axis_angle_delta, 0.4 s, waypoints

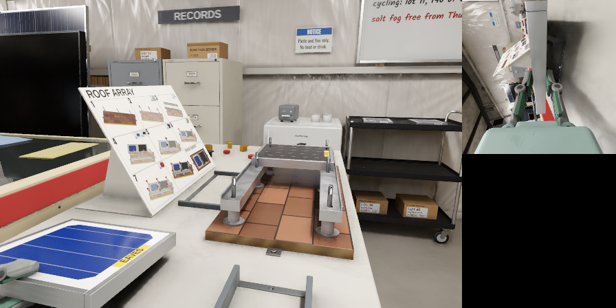R 388 811 938, 97 10 -24, -23 -2 -97, 23. Base. Camera 178 478 1157, 91 35 -22, 36 -93 0

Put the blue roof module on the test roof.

position: 2.7 -2.0 7.5; rotation: 0.09 -1.00 0.00 12.9; gripper: 1.3
base: 0.0 0.0 0.0
